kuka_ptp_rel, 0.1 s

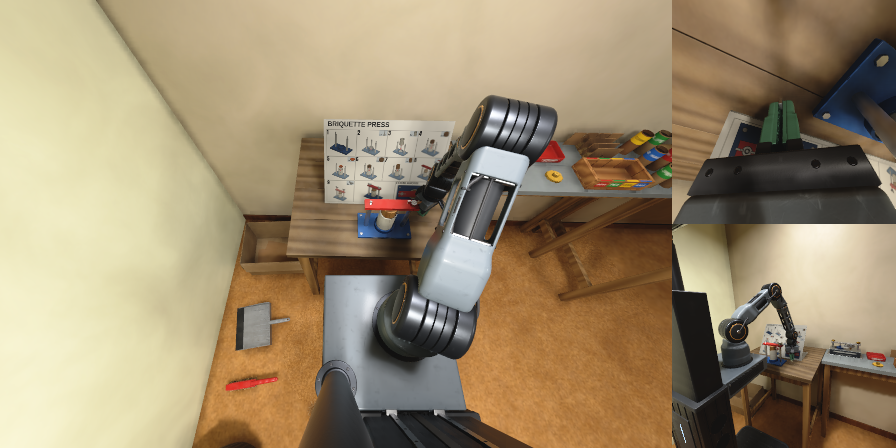R joints 21 46 110 1 24 -57, 455 -148 857, 0 1 -100, -58 82 0, 3. Torso joints 584. Base. Head 0 62. Camera 6 166 1593, 47 0 -88, 0 -100 0

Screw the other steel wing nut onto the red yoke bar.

PTP_REL {A1 -1.17, A2 -2.82, A3 0.59, A4 -0.02, A5 2.27, A6 -1.61}
GRIP(0.2)
